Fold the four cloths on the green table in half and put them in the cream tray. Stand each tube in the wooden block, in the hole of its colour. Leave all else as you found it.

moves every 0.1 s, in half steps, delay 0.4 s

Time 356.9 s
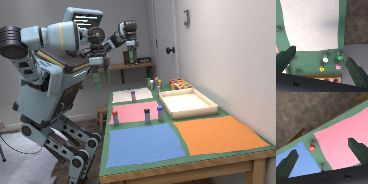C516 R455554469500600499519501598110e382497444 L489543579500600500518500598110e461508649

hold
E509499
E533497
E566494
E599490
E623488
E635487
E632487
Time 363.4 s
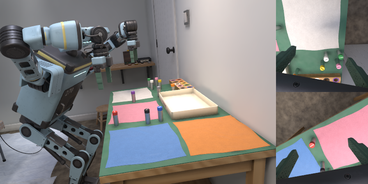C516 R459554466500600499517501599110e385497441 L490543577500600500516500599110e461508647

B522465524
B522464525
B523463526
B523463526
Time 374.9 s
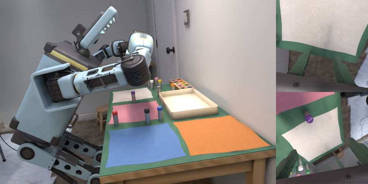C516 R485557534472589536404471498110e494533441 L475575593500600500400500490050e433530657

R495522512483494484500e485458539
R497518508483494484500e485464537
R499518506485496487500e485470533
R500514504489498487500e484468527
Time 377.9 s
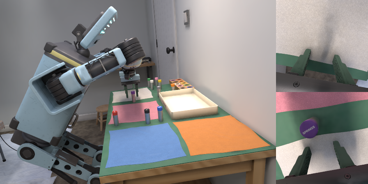C516 R482593541500600500400500490050e491519467 L475593592500600500400500490050e434536658

R500506500 L500506500
R500506500 L500504500
R500506500 L500504500
R500506500 L500506500
R500506500 L500506500
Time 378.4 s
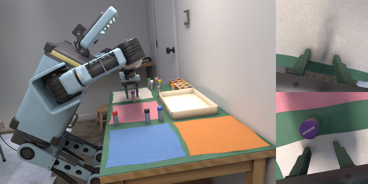C516 R482594541500600500400500490050e491520467 L475594592500600500400500490050e434536658

R500506500 L500504500
R500506500 L500504500
R500506500 L500506500
R500506500
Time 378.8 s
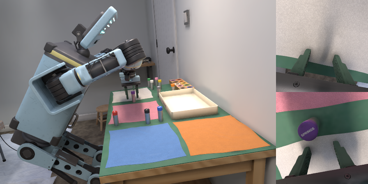C516 R482596541500600500400500490050e491520467 L475596592500600500400500490050e434537658

hold
hold
hold
R500502502
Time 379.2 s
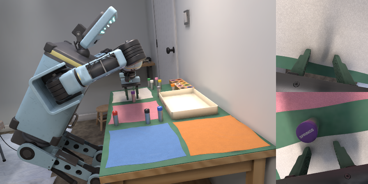C516 R482597541500600500400500490050e492521467 L475596592500600500400500490050e434537658

R500504502
R500506500
R500506500502500500495 L500506500500500500495
hold
L500506500500500500497
R502504500500500500497
R502506500
hold
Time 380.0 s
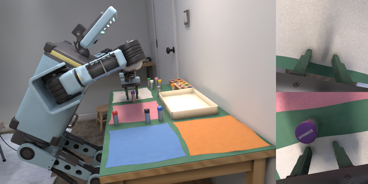C516 R482597541500600500400500490045e492521467 L475596592500600500400500490045e435537658

R502506500500500500495 L500504500500500500495
hold
R502506500500500500494 L502506500500500500494
hold
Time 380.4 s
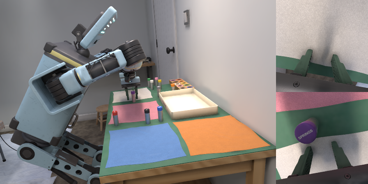C516 R482597541500600500400500490042e492521467 L475596592500600500400500490043e435537658

R502504500500500500497 L500506500498498500497
R502506500
R502506500500500500496 L500504500500500500495
hold
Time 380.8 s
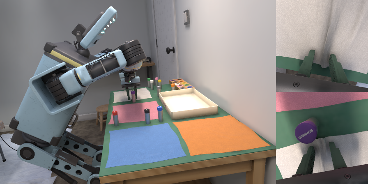C516 R482597541500600500400500490032e492521467 L475596592500600500400500490033e435537658

R502506500500500500497 L502506500
hold
R500506500500500500496 L502506502500500500494
hold
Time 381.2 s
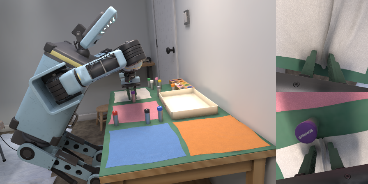C516 R482597541500600500401500490026e492521467 L475596592500600500401500490025e435537658

R502506500500500500497 L502504500500500500497
hold
R502506500500500500496 L500506500500500500496
hold
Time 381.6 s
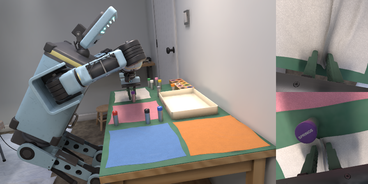C516 R482597541500600500400500490020e492521467 L475596592500600500401500490020e435537658

R502506500500500500497 L500506502498500502497
hold
R502506500500500500497 L500506502500500500497
hold
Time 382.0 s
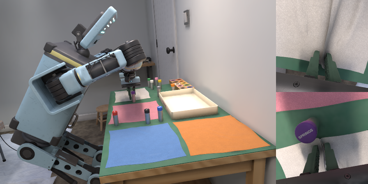C516 R482597541500600500401500490014e492521467 L475596592500600500401500490014e435537658

R500506500500500500495 L500506500500500500495
hold
R502506500
hold
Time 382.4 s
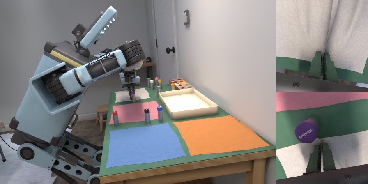C516 R482597541500600500401500490007e492521467 L475596592500600500401500490007e434537658

L502504502
hold
hold
L502506500
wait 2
R502496500 L502496500
R502486500 L502484502
R500470500 L502470502
R498458500 L500458500
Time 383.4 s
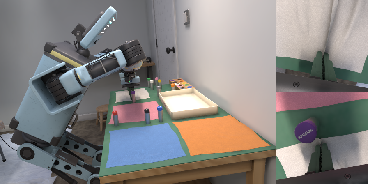C516 R482597541500600500401500490002e492521467 L475596592500600500401500490002e434537658

R500452498 L500452500
R500454498 L500454500
R500452500e488470497 L500454500
R500454500e488472499 L500454500
